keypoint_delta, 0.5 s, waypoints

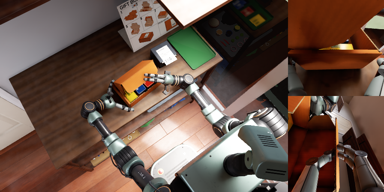R 18 1061 493, -95 -32 -3, 31 -85 -42, 0, tips 0 -6 145, 12 9 146, -12 9 147. L -107 1190 443, 71 47 52, 59 0 -80, 126, tips 0 102 125, 12 -101 129, -12 -102 129. Base. Camera 2089, 1 94 34, 100 -1 0

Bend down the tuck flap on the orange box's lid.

R512476485493534508491522512t500497500i500503500m500503500 L502501500500500497503499499t500482515i500501500m500517511 B500500500
